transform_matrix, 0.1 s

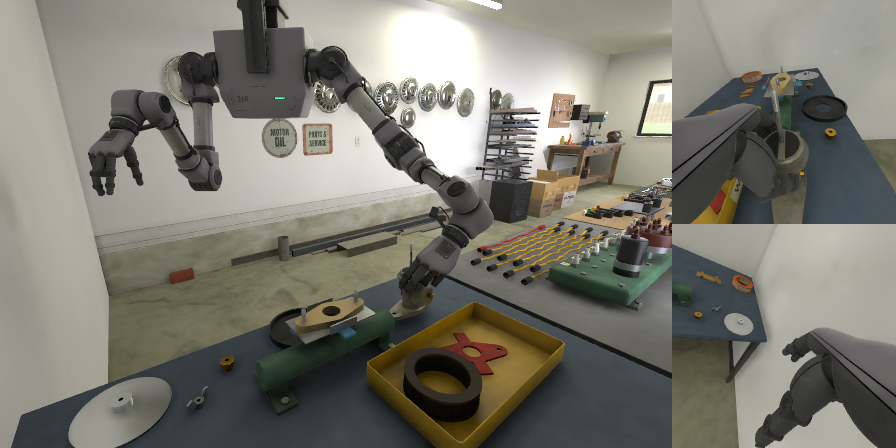R 410 -270 327, 0 0 -100, 100 0 0, 96, tips 15 -12 123, 26 106 124, 5 106 125, -11 40 66, -27 38 59. L 427 448 96, -19 -42 -89, -87 49 -5, 38, tips 15 -22 123, 23 -78 124, 5 -74 125, -12 -43 56, -28 -40 51. Base. Camera 1145 338 466, -95 -10 -30, -10 100 -1
right matrix: 0.003 1.000 -0.003 0.410 1.000 -0.003 0.002 -0.270 0.002 -0.003 -1.000 0.327; gripper: 0.096; thumb: 0.015 -0.012 0.123; index: 0.026 0.106 0.124; middle: 0.005 0.106 0.125; ring: -0.011 0.040 0.066; little: -0.027 0.038 0.059
left matrix: -0.459 -0.869 -0.186 0.427 -0.763 0.493 -0.419 0.448 0.456 -0.050 -0.889 0.096; gripper: 0.038; thumb: 0.015 -0.022 0.123; index: 0.023 -0.078 0.124; middle: 0.005 -0.074 0.125; ring: -0.012 -0.043 0.056; little: -0.028 -0.040 0.051
base: 0.000 0.000 0.000

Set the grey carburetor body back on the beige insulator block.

right matrix: 0.003 1.000 -0.002 0.410 1.000 -0.003 0.001 -0.270 0.001 -0.002 -1.000 0.327; index: 0.026 0.105 0.125; middle: 0.005 0.107 0.125
left matrix: -0.463 -0.866 -0.187 0.436 -0.759 0.497 -0.421 0.447 0.458 -0.053 -0.888 0.140; gripper: 0.023; thumb: 0.022 -0.064 0.105; index: 0.021 -0.053 0.119; middle: 0.005 -0.050 0.115; little: -0.027 -0.040 0.051
